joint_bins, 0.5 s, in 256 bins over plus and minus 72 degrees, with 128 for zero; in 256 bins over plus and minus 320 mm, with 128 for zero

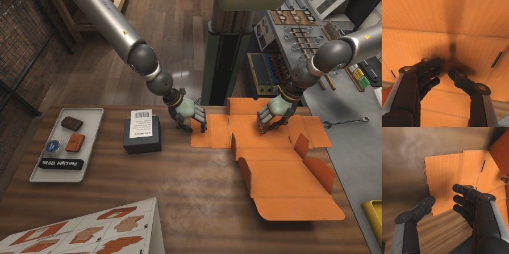R joints 91 66 -121 114 -35 3 44, 467 -220 33, 15 48 -86, -4 88 48, 34, tips 0 -29 146, 23 23 146, 0 23 146, -23 22 146. L joints 80 30 -102 111 -66 -21 72, 471 59 22, 17 -16 -97, 8 99 -14, 15, tips 0 15 143, 23 -16 145, 0 -17 146, -23 -17 146. Torso joints 786. Base. Camera 814 -270 612, -52 4 -86, 6 100 2

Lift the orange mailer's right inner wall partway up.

134 124 131 136 115 117 141 41 128 130 127 128 128 128 128 128 128 128 128 128 128 128 128 128 128 128 128 37 128 128 128 128 128 128 128 128 128 128 128 128 128 128 128 128
